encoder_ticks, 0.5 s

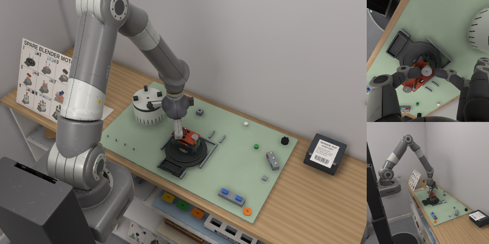R joints -10 36 -17 119 14 32 -64, 519 -40 120, 0 0 -100, 84 54 0, 29, tips 0 -28 158, 30 119 162, 0 25 160, -30 121 160. Torso joints 933. Base. Camera -338 -505 1197, 61 31 -73, 43 -90 -2
1930,2461,1850,3404,2204,2412,1315,29,0,-28,158,30,119,162,0,25,160,-30,121,160,933,0,0,2048

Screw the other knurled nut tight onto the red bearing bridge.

1984,2452,1912,3407,2130,2398,1150,29,0,-27,158,30,125,157,0,24,160,-30,125,157,933,0,0,2048
